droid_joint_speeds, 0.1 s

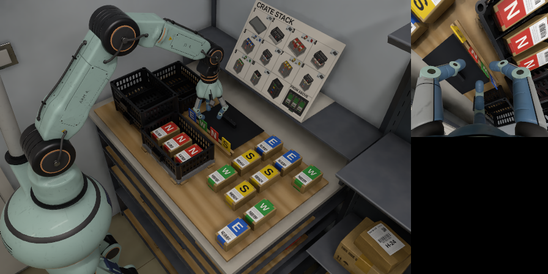R joints 2 32 90 -2 53 -118, 540 -27 164, -1 -3 -100, -45 89 -2, 48, tips 0 -38 147, 26 15 147, -25 14 147. Torso joints 312. Base. Camera -105 -831 1091, 43 55 -71, 79 -62 0

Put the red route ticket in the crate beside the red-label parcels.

[0.04, 0.32, -0.09, 0.09, -0.21, -0.21, 0.79, 0.000, 0.038, 0.000, 0.000, 0.000, 0.000, 0.000, 0.000, 0.000, 0.000, 0.000, 0.000, 0.00]
